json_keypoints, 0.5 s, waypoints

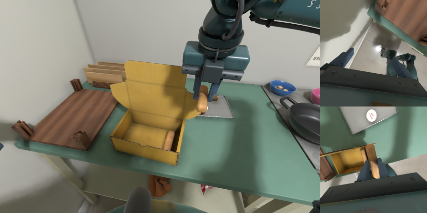R 377 -150 229, 17 -7 -98, -38 -92 0, 24. L 355 426 133, 0 0 -100, 0 -100 0, 110. Base. Head -7 41. Camera 113 -10 432, 75 -9 -65, -12 -99 0
{"right": {"points": [356.2, -141.5, 346.6, 385.2, -129.9, 228.7, 368.5, -170.2, 228.7]}, "left": {"points": [354.7, 426.2, 252.8, 354.6, 361.2, 132.8, 354.7, 491.2, 132.8]}, "base": [0.0, 0.0, 0.000], "head": [-0.123, 0.714]}

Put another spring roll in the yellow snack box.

{"right": {"points": [365.0, -62.1, 271.9, 393.6, -50.0, 154.0, 377.3, -89.1, 153.7]}, "left": {"points": [354.8, 426.2, 252.7, 354.8, 361.2, 132.7, 354.8, 491.2, 132.7]}, "head": [-0.121, 0.715]}
